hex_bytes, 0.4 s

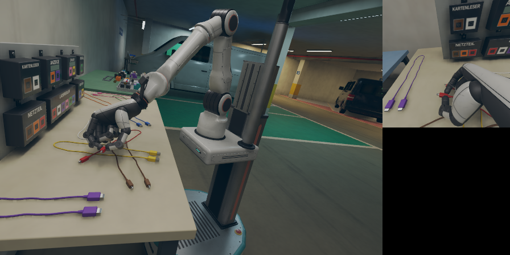R -219 316 569, 9 79 -61, -99 14 3, 0, tips 25 50 154, 26 78 157, 10 64 88, -14 62 79, -32 60 71. Base. Camera 1210, 6 31 95, 98 -18 0

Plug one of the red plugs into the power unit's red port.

7B19B968C994931B91FFF80B84C7DB8087C77D98007F7810800800800800800800800800800
